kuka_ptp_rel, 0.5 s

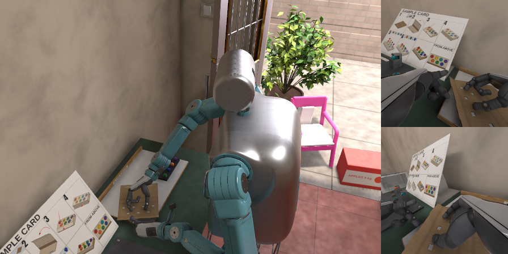R joints 62 25 -104 77 7 3 116, 448 41 27, -29 71 -64, 92 38 0, 27, tips 15 18 124, 15 76 125, 6 44 74. L joints -16 14 -25 110 -34 -27 109, 401 107 27, 49 -65 -57, -80 -60 0, 0, tips 52 -87 90, 16 -55 126, 6 -44 74. Torso joints 319. Base. Camera -14 894 1117, 22 -79 -58, -96 -28 1

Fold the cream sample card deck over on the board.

R: PTP_REL {A1 -1.03, A2 -0.49, A3 0.71, A4 -1.11, A5 -0.14, A6 0.08, A7 -0.44}
R: GRIP(28.7)
R: SET_thumb({thumb_x 0.1, thumb_y -1.2, thumb_z 1.1})
R: SET_index({index_x 0.0, index_y 0.6, index_z 1.1})
L: PTP_REL {A1 1.52, A2 -2.60, A3 -0.82, A4 -1.89, A5 -1.00, A6 -0.41, A7 -0.85}
